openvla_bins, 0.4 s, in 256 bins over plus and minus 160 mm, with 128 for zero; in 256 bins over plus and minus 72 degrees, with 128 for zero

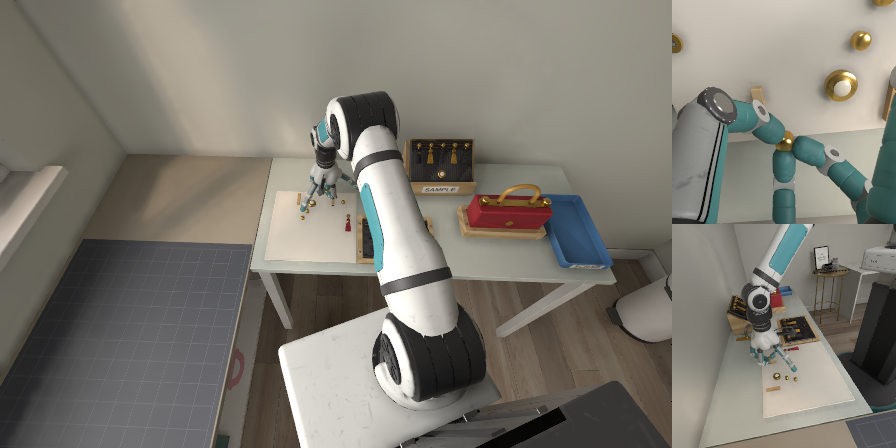R -33 -112 1124, 0 55 83, -46 -74 49, 11, tips 0 -13 133, 107 -35 134, 8 11 133, -8 11 133, -105 -34 136. Camera 924, 0 -56 -83

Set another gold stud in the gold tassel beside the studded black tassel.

188 133 74 128 109 99 13 128 128 128 126 129 129 128 128 128 128 128 128 127 127 127
